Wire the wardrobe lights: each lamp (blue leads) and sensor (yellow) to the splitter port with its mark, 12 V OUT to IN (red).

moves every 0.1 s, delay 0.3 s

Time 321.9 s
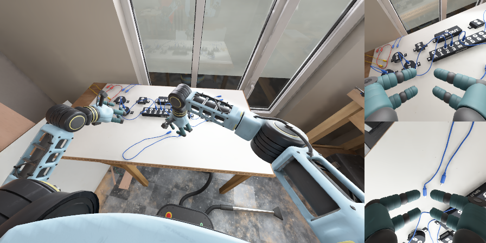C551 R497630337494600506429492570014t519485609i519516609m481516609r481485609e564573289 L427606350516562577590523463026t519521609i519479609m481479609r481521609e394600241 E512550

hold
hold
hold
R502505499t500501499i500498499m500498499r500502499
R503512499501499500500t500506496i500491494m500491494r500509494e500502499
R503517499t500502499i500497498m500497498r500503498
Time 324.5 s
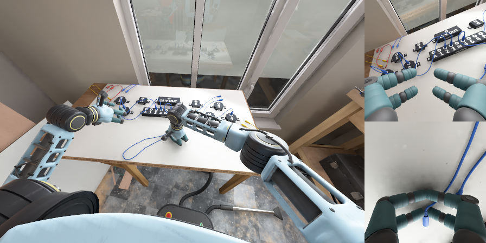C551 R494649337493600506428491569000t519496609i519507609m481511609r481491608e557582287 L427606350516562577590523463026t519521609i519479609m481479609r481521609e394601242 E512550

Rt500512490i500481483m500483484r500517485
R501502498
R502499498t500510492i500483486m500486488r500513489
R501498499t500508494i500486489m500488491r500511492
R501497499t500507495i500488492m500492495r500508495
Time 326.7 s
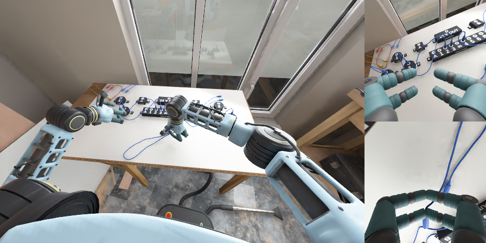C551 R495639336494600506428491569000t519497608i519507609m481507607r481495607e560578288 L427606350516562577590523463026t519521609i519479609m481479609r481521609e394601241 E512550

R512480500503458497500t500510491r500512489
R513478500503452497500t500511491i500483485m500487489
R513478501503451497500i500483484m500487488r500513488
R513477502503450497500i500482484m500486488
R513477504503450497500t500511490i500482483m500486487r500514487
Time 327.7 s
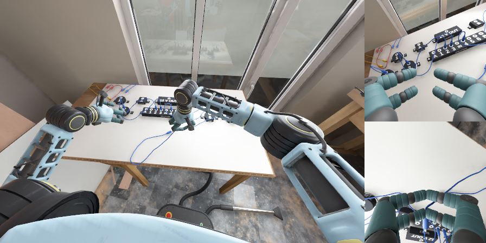C551 R504623339493600506413497450000t519497608i519506609m481506607r481495607e569567290 L427606350516562577590523463026t519521609i519479609m481479609r481521609e394601241 E512550

R522496518510454493500
R520497517514457491500
R519496517517459489500e514491499
R517496516517461487500e513488499
R516495516517462485500
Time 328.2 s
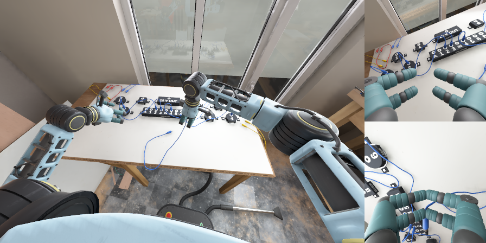C551 R512620346496599511463509408000t519497608i519506609m481506607r481495607e572565290 L427606350516562577590523463026t519521609i519479609m481479609r481521609e394601241 E512550

R515495516516463483500
R514494516516463481500
R514493515515464479500
R513493514515465477500
R512493513514466476500
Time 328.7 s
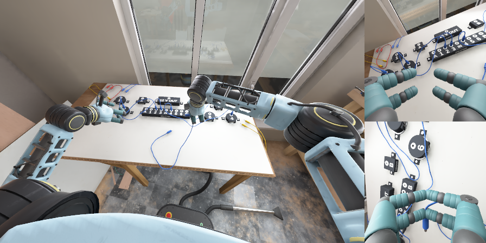C551 R519618354503593536526534410000t519497608i519506609m481506607r481495607e579560289 L427606350516562577590523463026t519521609i519479609m481479609r481521609e394600241 E512550

R511493513514468474500
R511493512513469472500
R510494511513471471500
R512494511514475471500
R515494512517480474500
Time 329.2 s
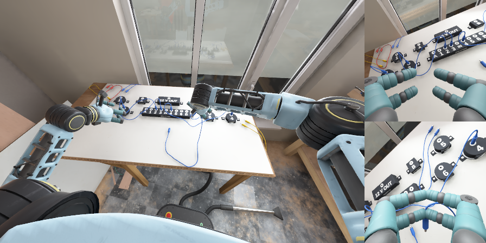C551 R525614362510579561583527451000t519497608i519506609m481506607r481495607e582554288 L427606350516562577590523463026t519521609i519479609m481479609r481521609e394600241 E512550

R519494513521489479500
R523493514525496486500
R525493514528500491500
R526494513529501492500
R526495513529501492500
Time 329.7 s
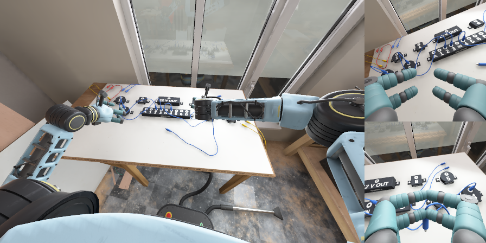C551 R532611369517553583598502479000t519497608i519506609m481506607r481495607e583551288 L427606350516562577590523463026t519521609i519479609m481479609r481521609e394600241 E512550

R525499513528501493500
R521517516523501495500
R516536518516500497500
R510543516r500515485e482545500
R506537511e485537498
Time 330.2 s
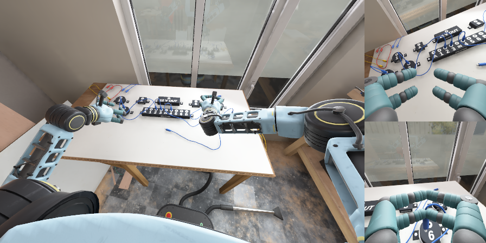C551 R543610377522513597598500478000t519497608i519506609m481506607r481495607e583559288 L427606350516562577590523463026t519521609i519479609m481479609r481521609e394600241 E512550

R504523505501501500500
hold
hold
hold
hold
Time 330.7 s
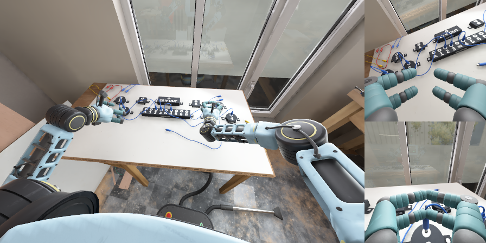C551 R545624382522505597598499478000t519497608i519506609m481506607r481495607e577573288 L427606350516562577590523463026t519521609i519479609m481479609r481521609e394601241 E512550

R502504501
R502507503
R502508504
R501506503
R501505502
R502505501e498508498
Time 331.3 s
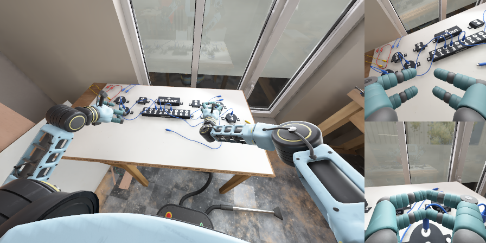C551 R546626383522505597597500478000t519497608i519506609m481506607r481495607e576575287 L427606350516562577590523463026t519521609i519479609m481479609r481521609e394601241 E512550

R502505500e500510497
R502504499e501510497
R501503497
R500503495
R499502493
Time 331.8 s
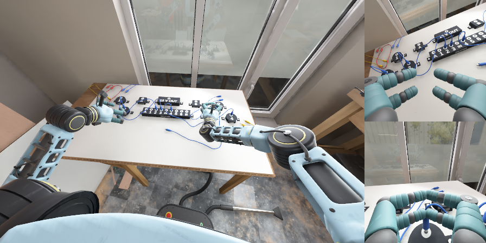C551 R546628384522505597597500478000t519497608i519506609m481506607r481495607e575578287 L427606350516562577590523463026t519521609i519479609m481479609r481521609e394601241 E512550

R499502492
R499502491
R499503491m500484485
hold
Rm500484484
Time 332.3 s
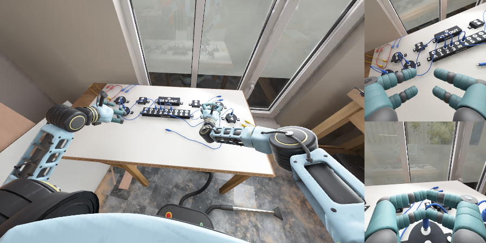C551 R546628383522505597597500478000t519497608i519506609m481506607r481495607e576578286 L427606350516562577590523463026t519521609i519479609m481479609r481521609e394601241 E512550

Ri500480481r500516484
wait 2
R500503497
R499505497
R499507497
R500509497
R500512497
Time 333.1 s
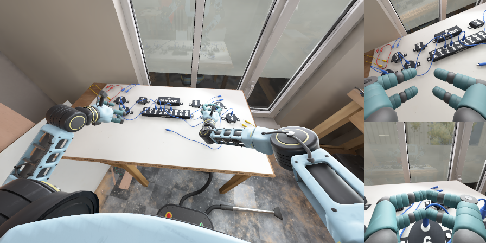C551 R546628382522504597597500478000t519497608i519506609m481506608r481495608e577578286 L427606350516562577590523463026t519521609i519479609m481479609r481521609e394601241 E512550

R500514496
hold
R500510497
hold
hold
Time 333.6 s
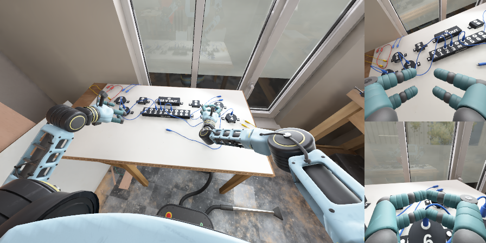C551 R546629382522504597597500478000t519497608i519506609m481507608r481495608e576580287 L427606350516562577590523463026t519521609i519479609m481479609r481521609e394601242 E512550

R500504498
R500500498i500481481
R500499498t500507493i500486487m500489489r500511489
Rt500497498i500498496m500499497r500500497
Rt500489501i500508500m500507501r500491501
Rt500489501i500509500m500509501r500490501
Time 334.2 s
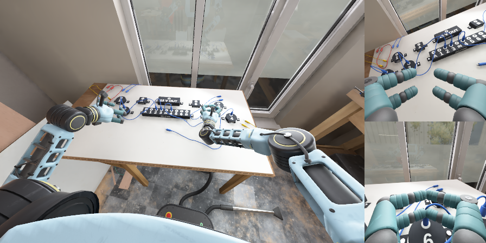C551 R546629382522505597597500478000t519497608i519506609m481507608r481495608e576579287 L427606350516562577590523463026t519521609i519479609m481479609r481521609e394601242 E512550

Ri500508501m500509502r500491502
Ri500504501m500504501r500496501
hold
R501499498t500497500i500504500m500503500r500497500
R500498495
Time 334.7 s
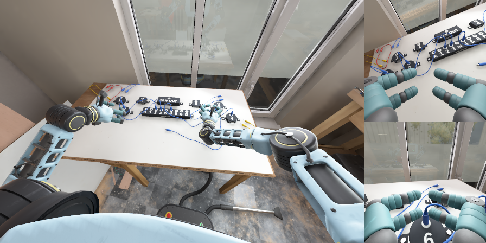C551 R545629381522505597597500478011t519486609i519513608m481514609r481486608e576578286 L427606350516562577590523463026t519521609i519479609m481479609r481521609e394600241 E512550

R499498490t500495500i500506500m500505500r500494500
R497496483m500504500r500496500
R496495477
R495493473
R495492474
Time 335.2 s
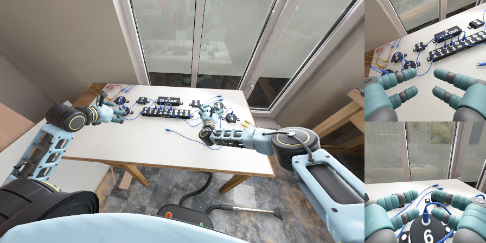C551 R545629378522505597597500478023t519480609i519520609m481520609r481480609e578578286 L427606350516562577590523463026t519521609i519479609m481479609r481521609e394600241 E512550

R496493482
hold
R500499497
hold
hold
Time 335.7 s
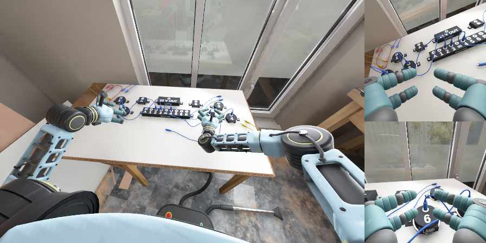C551 R543626370522506597598500478026t519479609i519521609m481521609r481479609e582576286 L427606350516562577590523463026t519521609i519479609m481479609r481521609e394601241 E512550

R502492498501500509500
R503485496502501520500 L502499499499501501500
R505476494504502532500 L511501499497504505500
R506471493505504541500 L522504500494509511500
R507469492506505546500 L537507500490516518500
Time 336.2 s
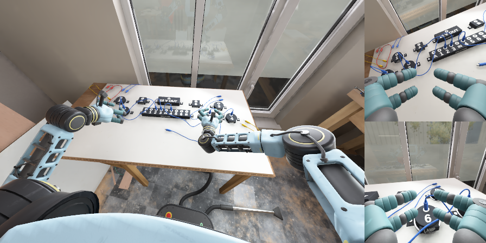C551 R543624369522507597597509477026t519479609i519521609m481521609r481479609e585575285 L427606350516562577590523462026t519521609i519479609m481479609r481521609e394600241 E512550

R508470492506506547500 L547509500486521523500
R514479489506506546500e526503484 L548511498484524525500
R520488485506506544500e528505480 L543512497484524524500t500497500i500504500m500504500r500496500e503471566
R527496480506507544500e530508475 L542511497483526522500t500495500i500505500m500505500r500495500e525502561
R530501477506508545500 L547510496482528520500i500505500
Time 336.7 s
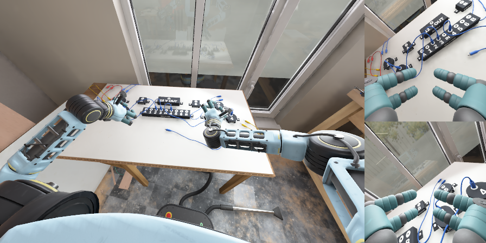C551 R545613366522514597572564474026t519479609i519521609m481521609r481479609e594574281 L441609350514575564573536442026t519521609i519479609m481479609r481521609e388591254 E512550

R532503477506510546500 L551509496482531518500t500498499i500504498m500504498r500496498
R532505477505511547500 L552509496482532517500t500499500i500502500m500501500r500499500
R531505476505511547500 L551508496481533515500t500497498i500505497m500505497r500495497
R529505476505512546500 L549508495481534513500t500494497i500508495m500509495r500492495e549495544
R527505476506513546500 L548510494480534510500t500500501i500499501m500499501r500501501e543482541
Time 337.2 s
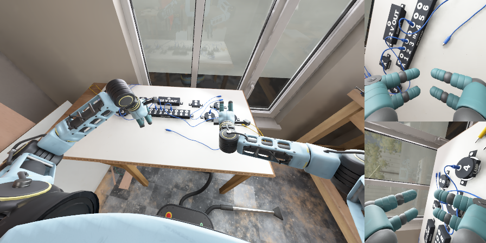C551 R558612356521523595502597476026t519479609i519521609m481521609r481479609e610579266 L463616349507594534524531408016t519516608i519484608m481485608r481515608e402590286 E512550

R526504476506514545500 L547513495481532508500e540475537
R525503477505514545500 L540528497485523505500e535487524
R524503477505515545500 L532544499492513502500e529503510
R523502477505516545500 L522549499
R522500477505517545500 L515542499
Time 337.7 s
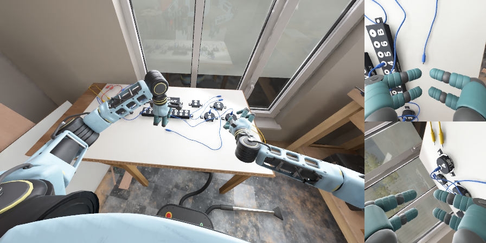C551 R571615346521531593434574490026t519479609i519521609m481521609r481479609e619581250 L484623346499600503473503404013t519515609i519485608m481485609r481515609e422585304 E512550

R522499478505517545500 L508526498501500498500
R522499479505518544500 L503513499
R522498482504518544500e510484475
R522496485504519543500
R524495488504520543500
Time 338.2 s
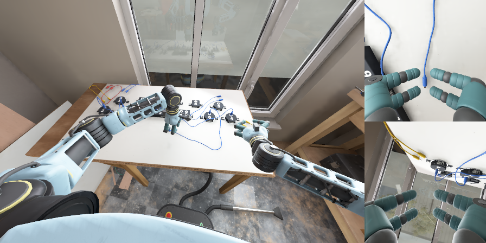C551 R581616336520539590402513516026t519479609i519521609m481521609r481479609e625578236 L491638346500600500468500405015t519515609i519484609m481484609r481516609e428589304 E512550

R525495488504521543500 L499500499500500500500
R527494487504522543500
R527492486504523542500
R527491485504523542500
R528491483503524542500
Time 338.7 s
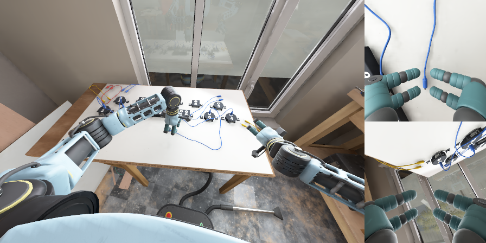C551 R592614330519547587425450543026t519479609i519521609m481521609r481479609e629570225 L491639346500600500468500405015t519515609i519484609m481484609r481516609e428590304 E512550

R529491482503524541500
R530490481503525541500
R530490481504526540500
R531490480503527540500
R530491478503527539500
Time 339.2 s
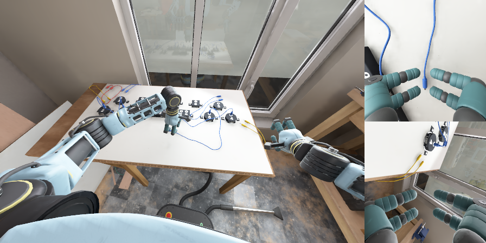C551 R604611324517554583482419556026t519479609i519521609m481521609r481479609e630559216 L491639347500600500468500405015t519515609i519484609m481484609r481516609e427590304 E512550

R529492476503528538500e490479474
R522493477502524532500e490484477
R514494480502519525500
R506496486501511514500
R501498493500505506500
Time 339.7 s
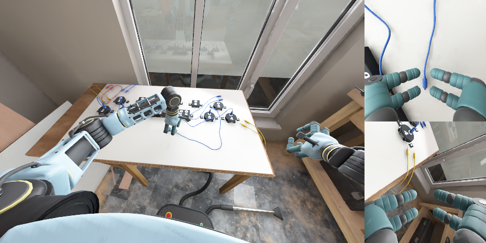C551 R618607314516561578558431542026t519479609i519521609m481521609r481479609e626545201 L491639347500600500468500405015t519515609i519484609m481484609r481516609e427590304 E512550

hold
R499500499500500500500
hold
R499499499
L499499499
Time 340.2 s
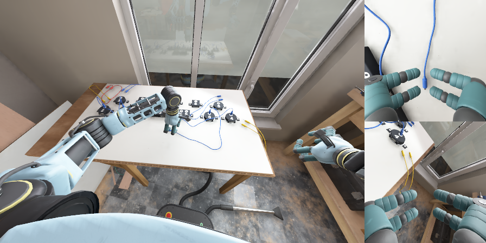C551 R620606310516562577571439535026t519479609i519521609m481521609r481479609e624543198 L491638347500600500468500405015t519515609i519484609m481484609r481516609e428590304 E512550

hold
R498499499
R497499499 L499499500
hold
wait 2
L498505501500498500500t500497500i500503500m500504500r500496500
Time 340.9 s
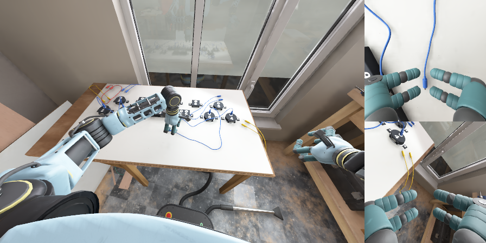C551 R620606310516562577571439535026t519479609i519521609m481521609r481479609e624543198 L491638347500600500468500405015t519515609i519484609m481484609r481516609e428590304 E512550

L497511503500497500500t500498499i500503498m500503498r500497498
L497516502t500494496i500510494m500510494r500490494
L498517501t500498499i500503498m500503498r500497498
L499517500t500495497i500508495m500508495r500492495
L499515499t500500501i500500501m500501501r500500501
L499513499t500496498i500505498m500506498r500495498
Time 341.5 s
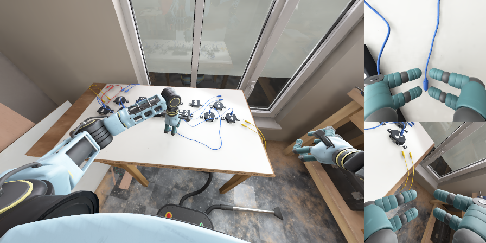C551 R620606310516562577571439535026t519479609i519521609m481521609r481479609e624543198 L490641348500600500471500404008t519512608i519488607m481488607r481512607e428590303 E512550

L499510499t500502503i500496504m500496504r500504504
L499509500i500496504
L499510499t500498503i500501504m500497504r500500506
L499509500t500496501m500499502r500501507
Lt500495500i500504501r500502508
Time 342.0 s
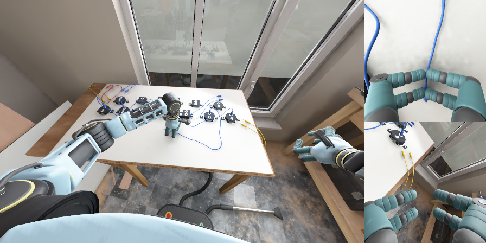C551 R620606310516562577571439535026t519479609i519521609m481521609r481479609e624543198 L490648348500600500471500404000t519509606i519493605m481493606r481506604e429592303 E512550

R498499501 Lt500495500i500505500r500502509
Lt500495500i500505500
L498504499t500495500i500505500
L498502499t500495499i500506499r500502509
L498502499r500502508
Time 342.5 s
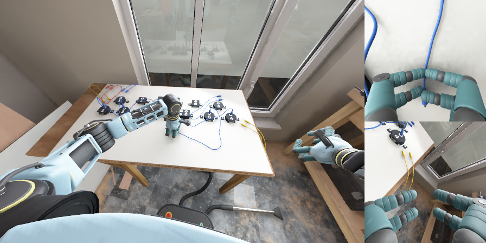C551 R619606311516562577571439535026t519479609i519521609m481521609r481479609e624543199 L490649349499600501471500404000t519506609i519493609m481489610r481501600e429593303 E512550

L498501499t500495498m500502498r500501508
L498498499t500495496i500506495m500506496r500503506
L498494499t500490490i500514487m500515488r500497500
L498487500t500486486i500521479m500521481r500491494
L499481500t500485484i500522476m500522478r500487489
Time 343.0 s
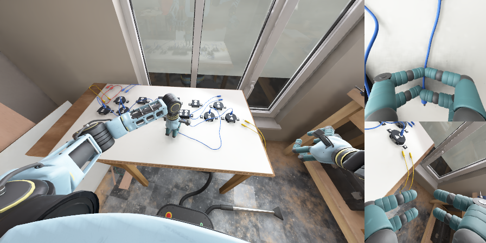C551 R619606311516562577571439535026t519479609i519521609m481521609r481479609e624543199 L490648348499600500471500404000t519505612i519493612m481487611r481498602e429593303 E512550

L499477499t500486487i500521479m500519482r500488490
L499477498t500489490i500517485m500515487r500491494
L499483499t500491493i500513489m500511491r500495497e499492504
Li500513490m500510492r500496498e500494503
Lt500492493m500510491
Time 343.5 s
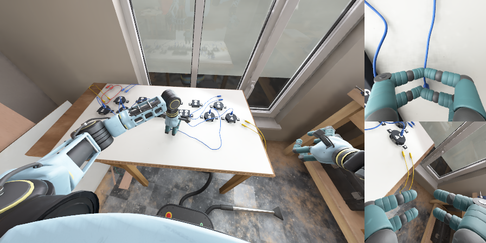C551 R619606310516562577571439535026t519479609i519521609m481521609r481479609e624543198 L490642348500600500471500404000t519504610i519494611m481491610r481500605e428591303 E512550

hold
Lr500495497
hold
hold
hold
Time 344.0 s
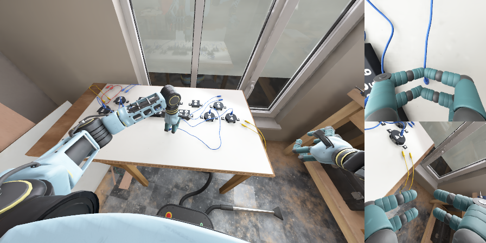C551 R619606310516562577571439535026t519479609i519521609m481521609r481479609e624543198 L490638348500600500471500404000t519504610i519494611m481490610r481500605e428589304 E512550

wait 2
Lt500493494i500512491m500509492r500497498
Lt500500497i500504494m500504495r500503501
Lt500508498i500495497m500497497r500512503
Lt500511499i500491498m500494499r500515504
Li500491500
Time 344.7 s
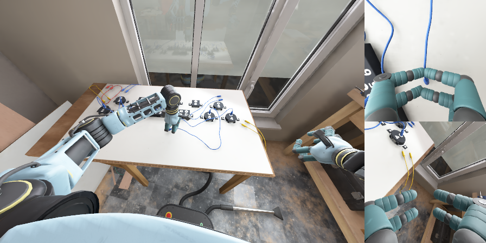C551 R619606310516562577571439535026t519479609i519521609m481521609r481479609e624543198 L490638348500600500471500404000t519504610i519494611m481490610r481500605e428589304 E512550

hold
hold
Lr500501500
hold
hold
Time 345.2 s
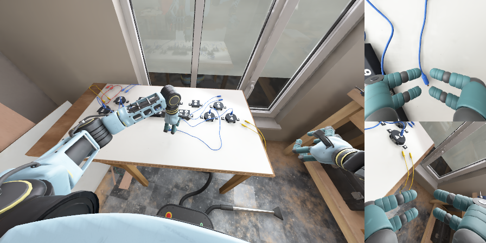C551 R619606310516562577571439535026t519479609i519521609m481521609r481479609e624543198 L490638348500600500471500404014t519515609i519485609m481485609r481515609e428589304 E512550

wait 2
L501501501500493500500t500499499i500501499m500501499r500499499
L502503503500486500500t500497498i500505497m500505497r500495497
L503505504500482500500t500499499i500502499m500502499r500498499
L503505505500481500500t500495497i500508495m500508495r500492495
L504505504501481500500t500498502i500502502m500501502r500498502
L503505504501482500500t500496498i500506497m500506497r500494497
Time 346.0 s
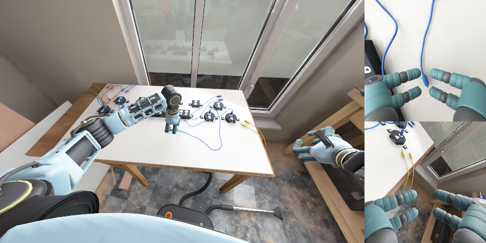C551 R619606310516562577571439535026t519479609i519521609m481521609r481479609e624543198 L491639349500600499484499401010t519514608i519487608m481487607r481513607e429590304 E512550

L502510502501488499500t500500502i500498503m500498503r500501503
L501514501500494499500i500498502r500502502
L499516500
L499515499
L499513499501500500500
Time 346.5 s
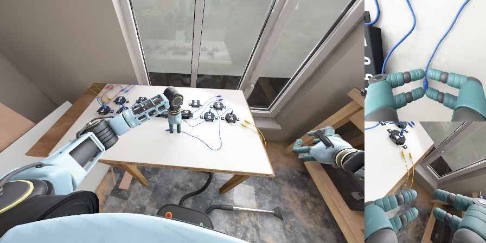C551 R619606310516562577571439535026t519479609i519521609m481521609r481479609e624543198 L493643351500600500506500400004t519511608i519491607m481491607r481509607e432591304 E512550

L499510499
L499509500
L499508499
hold
Lt500502502i500505500m500505500r500495500
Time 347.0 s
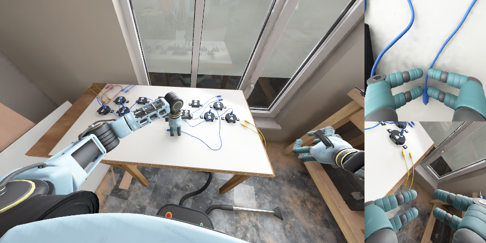C551 R619606310516562577571439535026t519479609i519521609m481521609r481479609e624543198 L493649351500600500507500400006t519511609i519489609m481489609r481511609e433594303 E512550

Lt500502502
L499505500
Li500505500m500499500r500501500
Li500505500
Li500505500
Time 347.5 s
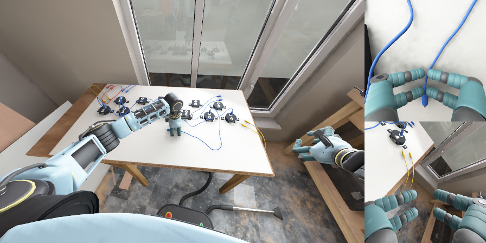C551 R620606311516562577571439535026t519479609i519521609m481521609r481479609e624543199 L493649351500600500507500400002t519511607i519493609m481491609r481509609e433594303 E512550

Lt500502502i500502501
Lt500497499i500506495m500507496r500493496
Lt500492495i500512488m500514489r500486489
Lt500489492i500516482m500518483r500482483
Li500515484m500517484r500483484
